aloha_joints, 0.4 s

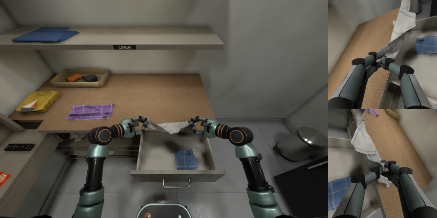R joints -6 17 121 53 -64 13, 511 -149 927, 61 61 -51, 77 -31 55, 0, tips 0 -3 145, 12 4 148, -12 1 146. L joints -5 1 122 41 -71 8, 512 97 928, 61 -61 -51, -77 -31 -56, 0, tips 0 3 145, 12 -3 147, -12 -1 147. Torso joints 705. Base. Head 0 48. Camera 131 -1 1465, 67 0 -74, 0 -100 0
[-0.085, 0.016, 2.123, 0.710, -1.246, 0.145, 0.00, 0.000, 0.003, 0.145, 0.012, -0.003, 0.147, -0.012, -0.001, 0.147, -0.098, 0.294, 2.106, 0.916, -1.120, 0.230, 0.00, 0.000, -0.003, 0.145, 0.012, 0.004, 0.148, -0.012, 0.001, 0.146, 0.705, 0.000, 0.000, 0.000, -0.001, 0.837]

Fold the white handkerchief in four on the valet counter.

[-0.072, 0.016, 2.199, 0.642, -1.282, 0.428, 0.00, 0.000, -0.021, 0.129, 0.012, 0.018, 0.135, -0.012, 0.019, 0.135, -0.076, 0.214, 2.190, 0.781, -1.197, 0.506, 0.00, 0.000, 0.022, 0.129, 0.012, -0.020, 0.135, -0.012, -0.016, 0.136, 0.705, 0.000, 0.000, 0.000, -0.001, 0.838]
